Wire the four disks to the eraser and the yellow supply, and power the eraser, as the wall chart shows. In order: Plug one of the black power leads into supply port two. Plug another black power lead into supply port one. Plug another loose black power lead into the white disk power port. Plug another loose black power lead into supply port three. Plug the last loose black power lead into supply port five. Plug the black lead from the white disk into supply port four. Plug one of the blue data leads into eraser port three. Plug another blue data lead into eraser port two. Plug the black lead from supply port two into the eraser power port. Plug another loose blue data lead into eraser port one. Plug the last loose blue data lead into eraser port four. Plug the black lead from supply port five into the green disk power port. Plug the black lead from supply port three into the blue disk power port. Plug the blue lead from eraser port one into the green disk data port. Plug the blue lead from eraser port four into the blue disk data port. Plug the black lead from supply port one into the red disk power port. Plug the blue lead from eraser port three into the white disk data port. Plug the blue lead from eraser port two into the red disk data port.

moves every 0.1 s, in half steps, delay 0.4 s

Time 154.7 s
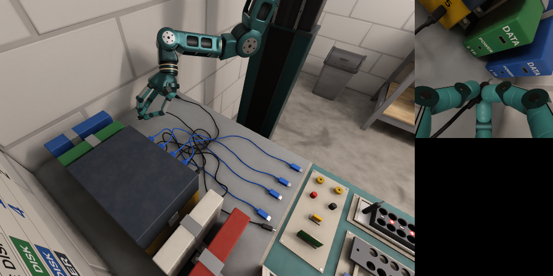C550 R450613367443565450419462544006t500486651i505503648m488507652e533571420

Rt500507497i500500499m508495496
Rt500505498i502501501m506496497
Rm506495497
R498500501t500504499i503502503m504496498
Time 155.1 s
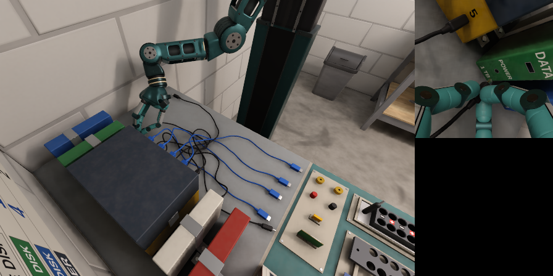C550 R447622359455565439411462525004t500486651i503502647m488507651e520565416

Rt500503499i504502502m502497498
Rm503497498
R495500496m503497498
R490498490m503497498
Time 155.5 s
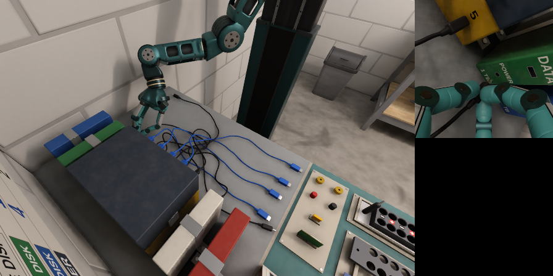C550 R447622358456565439411462524005t500486651i504502648m488507652e518565416

R489498488m503497498
R490500490m503497498
R494500492m503496498
R495500493i499500500m504496498
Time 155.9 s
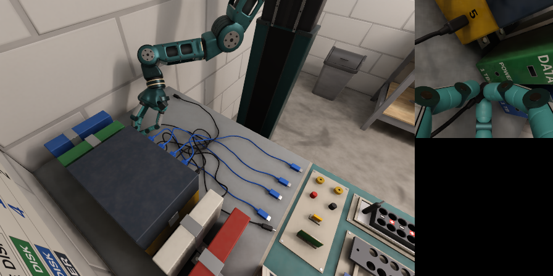C550 R446623358456566439411462524008t500486652i508504650m487507652e518565415

R497500495m504496498
R497500495m504496498
R498500497500502500500t500504498m504496498
R498500497t500505498i499499499m505495498
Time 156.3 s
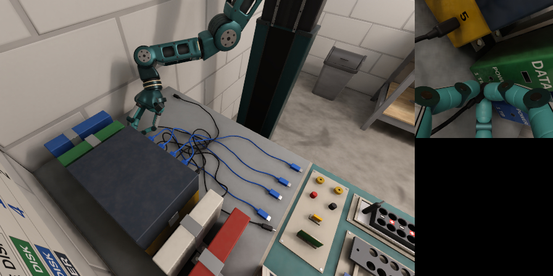C550 R444622356456566439411462524009t500486652i508505650m487507652e515563414

Rt500506498i497498499m506495497
Rt500507497i496498498m508494496
R499500498498500501500t500509495i493496496m511492493
R500502500487500509500t500515492i488493491m519487488
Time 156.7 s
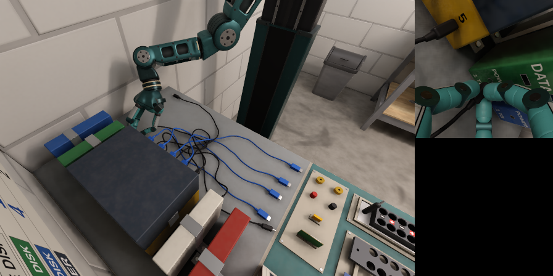C550 R444622356456566439411462525008t500486652i507504650m487507652e515563414

R501504502475500517500t500518490i486492489m522486485
R502506503468502525500t500519489m523485483
R502504503469502522500t500517491i490494493m521486486
R497502500472502502500t500513493i496497497m516489490
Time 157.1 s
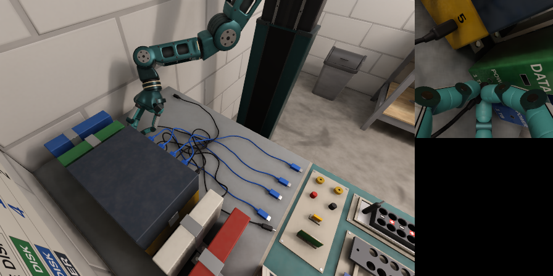C550 R444622355455566439411462525004t500487652i504502648m488507652e515563414

R491500497478500486500i496498498m516489490
R489496491493500497500t500515492i495497497m517488489
R490496485511500516500t500517490i493496495m520486486
R493496480522500528500t500519489i491494493m522485484
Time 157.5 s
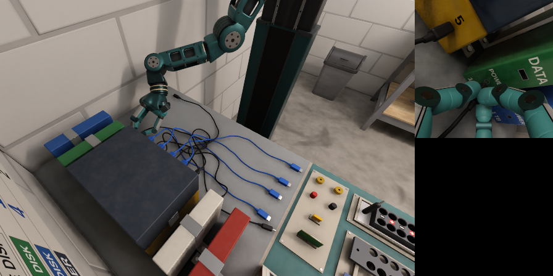C550 R444623356447546429417456534001t500487651i501500646m488507651e520566417

R493496480521500527500t500520489i490494493m523484483
R487498482506500508500m523484483
R482498485488500486500m523484483
R480498489477500474500m523484483
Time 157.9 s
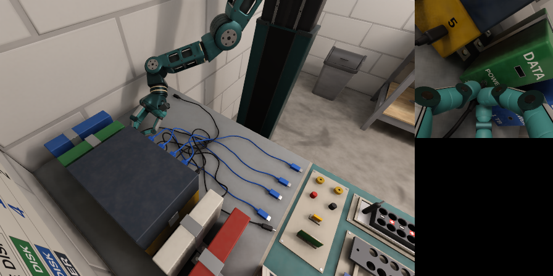C550 R443623355447542426417458536001t500487651i501500646m488507651e518565417

R483498490477500474500m523483483
R486498488494500495500t500519489i488493491
R489498484510500515500
R489496484513500518500
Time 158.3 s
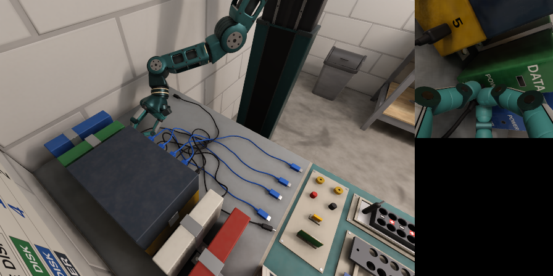C550 R443623354445543428419452534001t500487651i500500645m488507651e519565416

hold
hold
hold
R494500495t500510495i494497496m513492493
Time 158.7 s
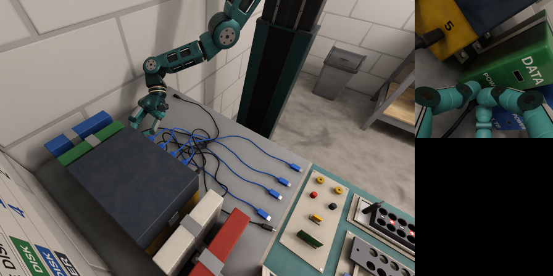C550 R443622354448542426416459536001t500487651i500500645m489507651e516564416

R501500502t500501500i499500500m501500500
R503500505t500499500i501500500m499500500
R505498507t500499500i502501500m499501500
R509496513t500498499i502501500m499501499
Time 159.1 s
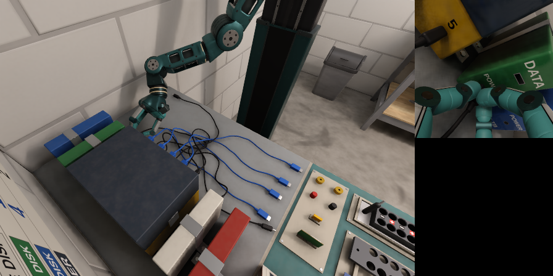C550 R443622354446543427418455535001t500487651i500500645m489507651e517564416

R517490520t500498499i503502500m498501499
R522480528t500497499m498501499
R526472533500502500500t500498500i505503502m498501500
R523474530502508499500t500498501i509505505m498501501
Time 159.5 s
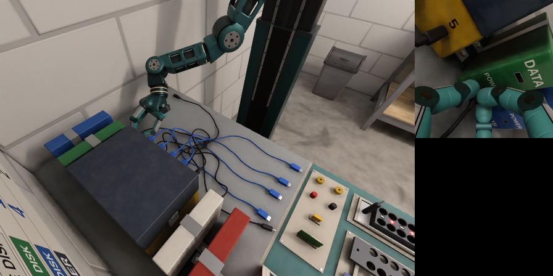C550 R443622354446542427418455535004t500485652i501500646m487508652e519565417

R520480522500516497500i511506505
R526480526499530496500t500499501i510506505
R535474536500542493500
R544470545500552490500i504502502
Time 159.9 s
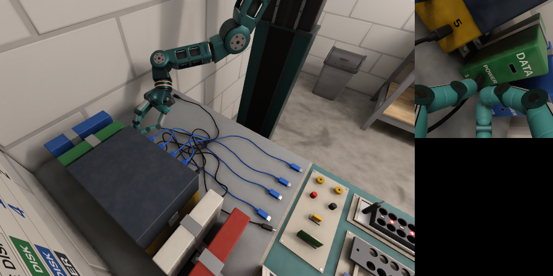C550 R447619360445542427418455535010t500482651i504502646m485509651e526568420

R546474548500558490500t500499500
R547490550499560491500
R544508550499560491500
R544522550499560488500
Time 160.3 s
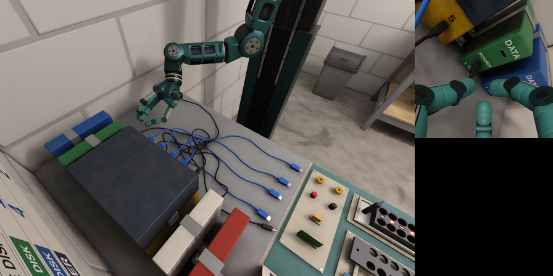C550 R452614366434545440425457550020t500481652i515509652m484509652e541573423

R544528550499560488500
R543522551500560490500
R542512549499560491500
R534500545497560492500
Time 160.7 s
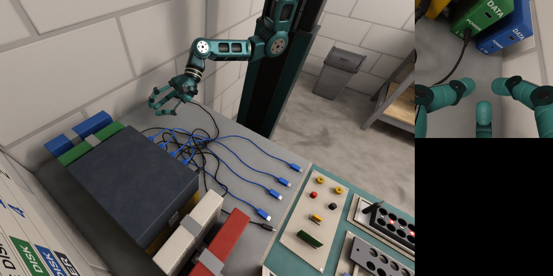C550 R461612378419550471449462577022t500480652i516509652m484509652e562573428

R529496541495560493500
R530506547496560491500
R537522557499560488500
R534534566502558486500
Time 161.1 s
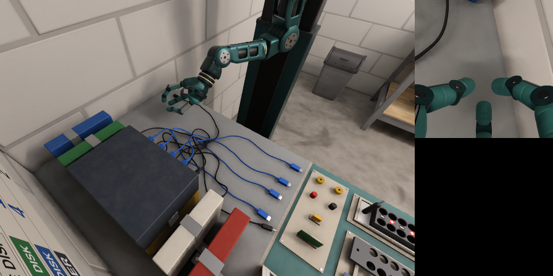C550 R470616389418557506482465592022t500480652i516509652m484509652e571572435

R525538563502552486500
R506530547502538489500
R494520526503526493500
R492508510
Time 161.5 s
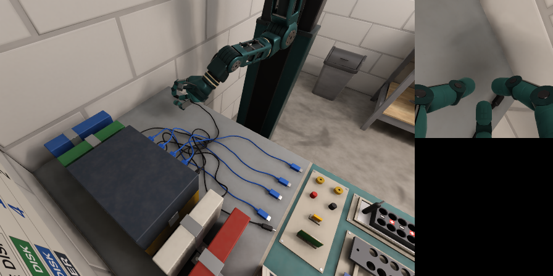C550 R477618399430562536518466592022t500480652i516509652m484509652e570572439

hold
hold
R500500500
R498502501
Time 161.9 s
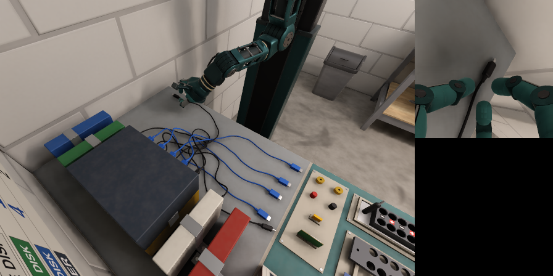C550 R480624410448566555541463583022t500480652i516509652m484509652e567572436

R492506510
R485510520
R477514530500502500500
R472516534
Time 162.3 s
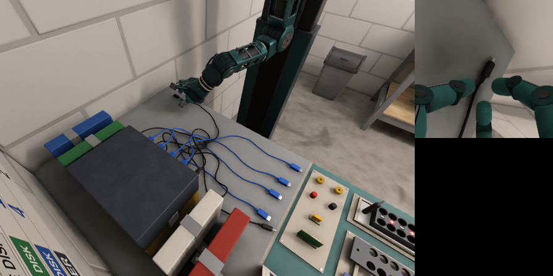C550 R480624410449566556542462583022t500480652i516509652m484509652e566573435

R471516532
R473516524
R483516514
R492512506
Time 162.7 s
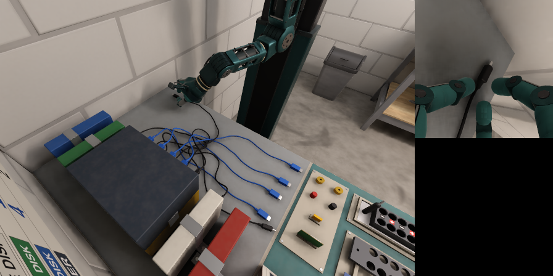C550 R477626414450566556542462582022t500480652i516509652m484509652e567573434

R497508502
R500506503m499501500
Rm499501501
Rt500502501i496498500m503498500
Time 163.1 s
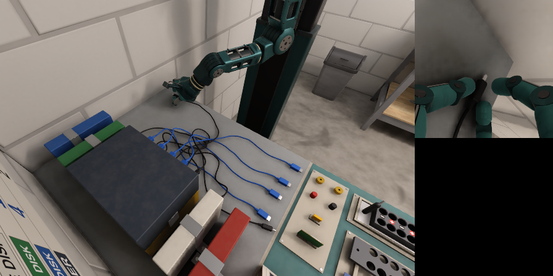C550 R471629419450566556543462582021t500481652i516509652m484509652e566573431

Rm503498501
Rt500503501i496498500
Rt500503501i497498500m504498500
Rt500501499i496498498m504498498
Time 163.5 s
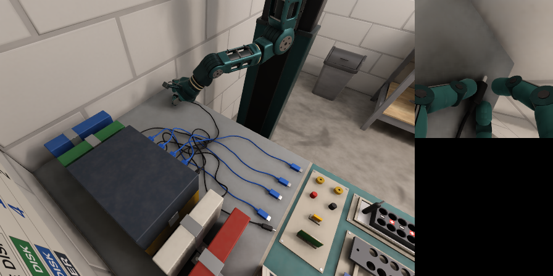C550 R471630419449566556543463582021t500482651i516509652m484509652e565573431

Rt500505497i492495495m509495495
Rt500508495i489494493m513493492
Rm511494493
Rt500508496m511494494
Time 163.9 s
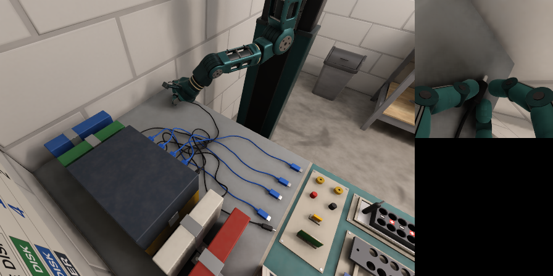C550 R471630419449566556543463582014t500485652i513507653m486508653e565573431

Rt500508497i498499499
hold
hold
R501496502500498500500
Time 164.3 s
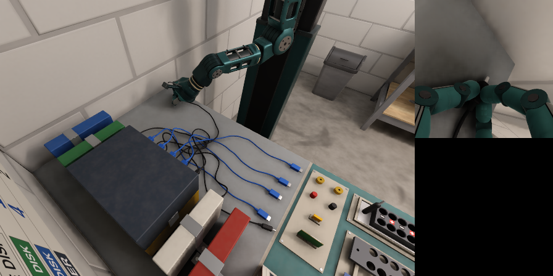C550 R471630419449566556543463582004t500486651i503502647m488507651e565573431

R500486500500494500500
R494474492502488499500t500507497i500500501m508494496
R487468482502480499500t500505498i502501502m506495497
R475472468503466500500m506495497
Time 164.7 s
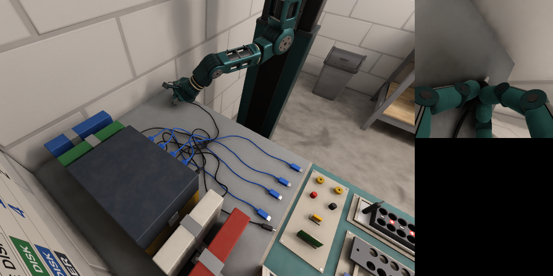C550 R471630419449566556543463582004t500486651i503502647m488507651e565573431

R467480457503456500500t500504498i503501501m505496497
R459486445504450502500t500503498i503502501m503497498
R454490442506446501500t500504498i501501501m505496498
R453492443506444501500t500505498i499500500m506495497
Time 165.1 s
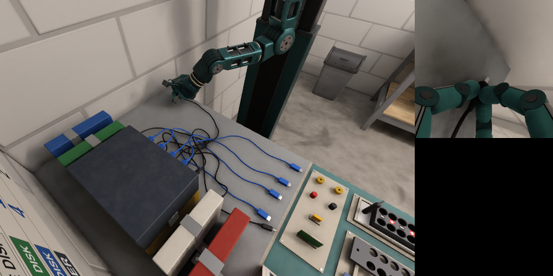C550 R470626418445566552536462585005t500486652i503502647m488507652e566573431

R453490443504444499500t500506497i497498498m508494496
R453488440504444499500t500507497i496498498m509494495
R450488439504444502500t500508496i496498497m510493494
R452490441504444502500i497498498m510493494
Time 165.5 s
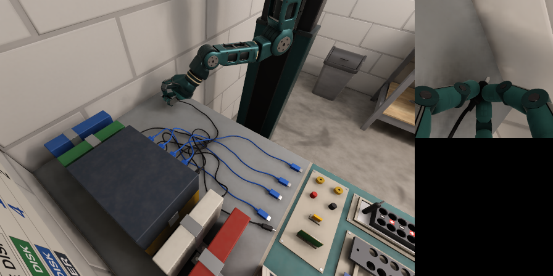C550 R462622407430564533506459591007t500486652i506503649m487507652e564573429

R452492441506444501500t500508496m510493494
R452496441504444499500m510493494
R450500442504446499500m510493494
R451504444504446499500m510493494
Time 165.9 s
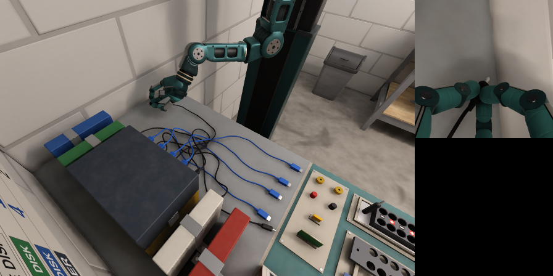C550 R452620394422563506471456585004t500486651i503502647m488507652e554574425

R455510446506450501500i499499499m510493494
R464512455503460500500i500499500m508493495
R471514462503470500500i499499499m509493494
R480508475502482499500m509493494
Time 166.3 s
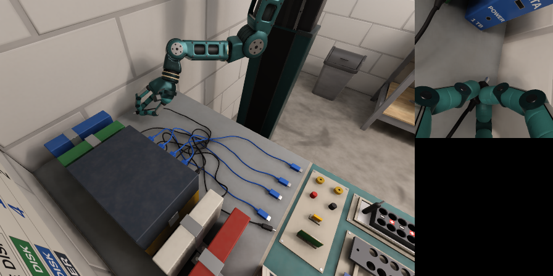C550 R442620381425563477441454566004t500486651i503501647m488507651e538572422

R490504485t500505497i502501501m505495497
R495500493500498500500m505495497
Rm505495497
Rt500504498i502501502m503496498
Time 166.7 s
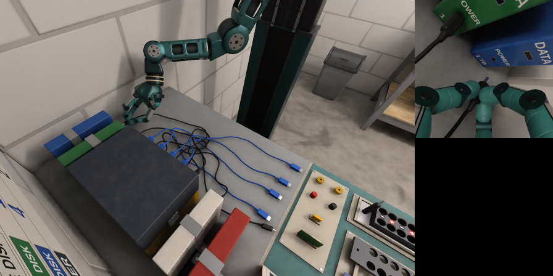C550 R434622371435563458425452545004t500486651i503502647m488507651e522567418

Rt500503499i503502502m502496499
Rm502496499
R495500493505500497500m503496499
R492500489508500494500m504495498
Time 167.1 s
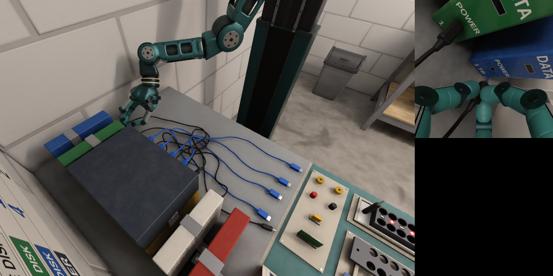C550 R432623368436563456423452542005t500486651i504502648m488507651e518565417

R488498486m504495498
R492500489m504495498
R494500492i499500500m503495498
R495500493m503495498
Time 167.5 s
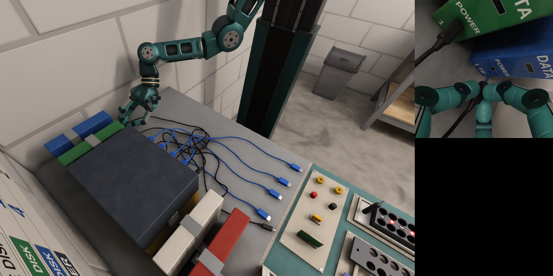C550 R432623368437564457423452541008t500486651i507504649m487508652e518565416

R497498495t500504498m503495498
R497498495m503495498
Rm503495498
Rm504495498
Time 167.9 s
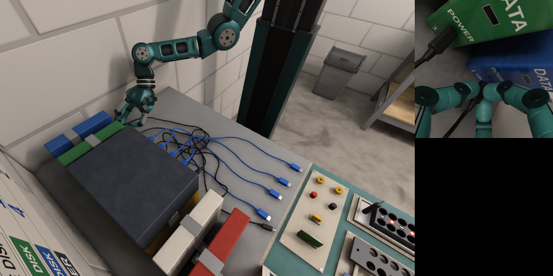C550 R430623366438567459422452540008t500486652i507504649m487507652e515563414

R496500498500500500500t500505498i498499499m506494497
Rt500506498i497498498m507493496
Rt500507497i496498498m508493495
R499500498498498501500t500510496i493496496m512491493
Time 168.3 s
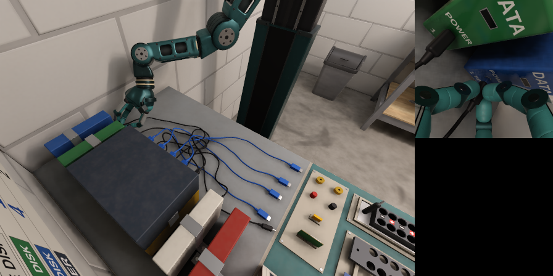C550 R430622365438567459422452540007t500486651i506504649m487507652e514562414

R500500503488490514500t500516491i487492490m520486486
R501504504477480526500t500519489i484491488m523484483
R502506506468476532500i486492489m522485483
R502506506471476532500t500517490i490494493m520486485
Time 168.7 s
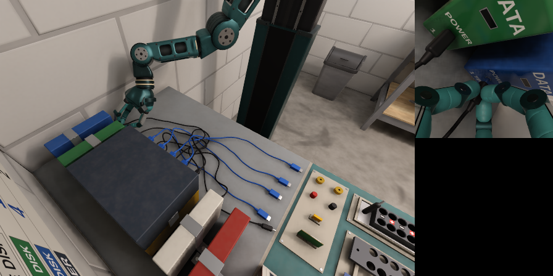C550 R430623365438567459422453540005t500486651i504503648m488507652e514562414

R500504500488484532500t500513493i496497497m515488490
R499502491507492534500m515488490
R499498484517498535500t500515492i495497497m516487489
R496498483517500532500t500517490i493496495m519485486
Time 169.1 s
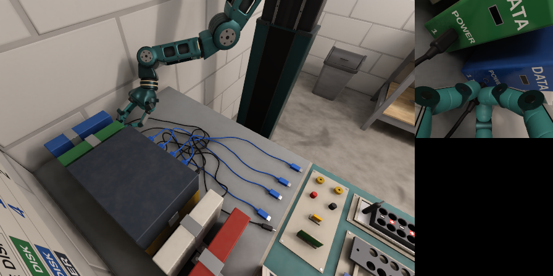C550 R430623365435551443424447538002t500487651i501501646m489507651e515564418

R491496484504500509500t500519489i491495494m521484484
R485494486491500484500t500520488i491494493m522483483
R481494487483500468500m522483483
R481494487482500471500m521483483
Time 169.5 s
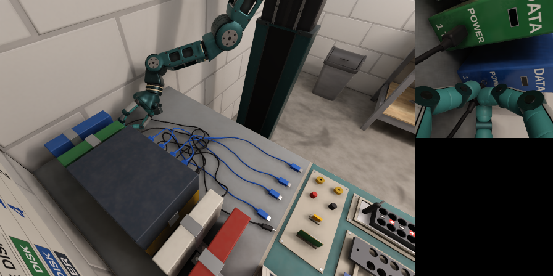C550 R430623365430535438436431533001t500487651i501500646m489507651e519565419

R485496486495500493500i491494494m521483483
R492498486510498518500i492494494m521482483
R494500485517500532500t500519489m521482483
R493500483515500529500m521482483
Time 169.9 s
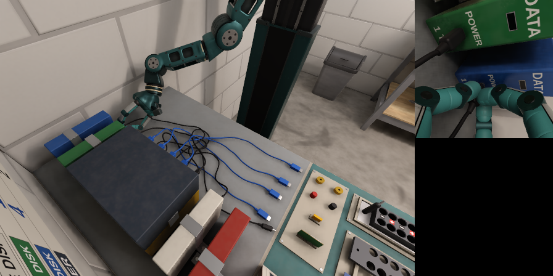C550 R430623364432538437432435535001t500487651i500500646m489506651e516564418

R488498486495500496500i492495495m521482483
R483494490478498464500i492495495m521482483
R483494490479498463500t499520488m521481483
Rt499520488i493495495m521481483
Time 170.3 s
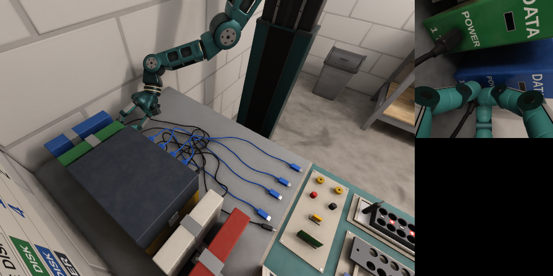C550 R429623364430536438435431533001t500487651i500500646m489506651e517564418

Rt500518490i488493490
hold
R491496487498500501500t500513494i492495494m512493493
R497498495t500505498i497498498m507496497
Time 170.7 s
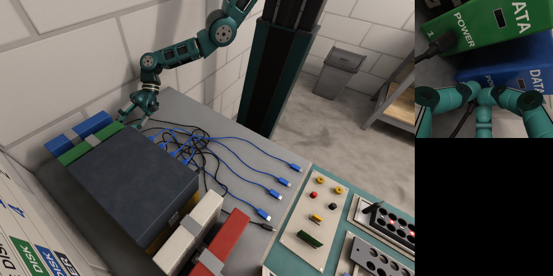C550 R429623364435540435427443537001t500487651i500500646m489506651e512561418

R502500503t500499500i501500500m500500501
R505500507i502501501m499500500
R506500508t500499499i503501500m499501499
R512496514t500499499i503502500m498501499
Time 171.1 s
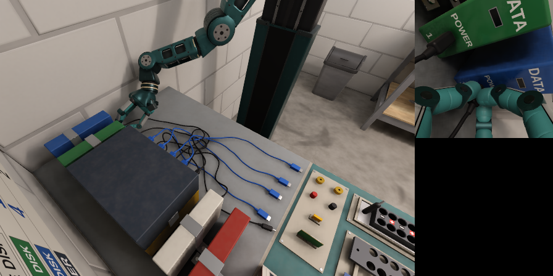C550 R429622364436540435426444538001t500487651i500500645m489507651e511561418

R516490520t500498499m498501499
R522480528t500498500
R525470532t500497500i506504502m498501500
R532472522501496502500t500496501i511506505m497502501
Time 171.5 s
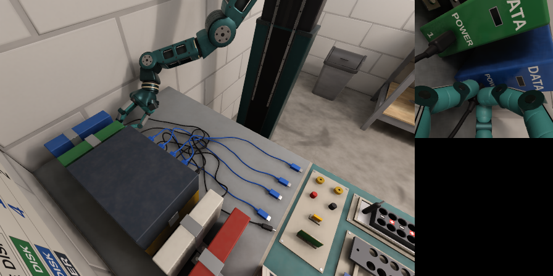C550 R429622365436540434426444538005t500485651i501501646m487508652e513562419

R538474510500490503500i512507505m497502501
R559468500500480503500t500497501i510506504
R581456497500472503500i507504503m498501501
R602452489501466504500t500499501
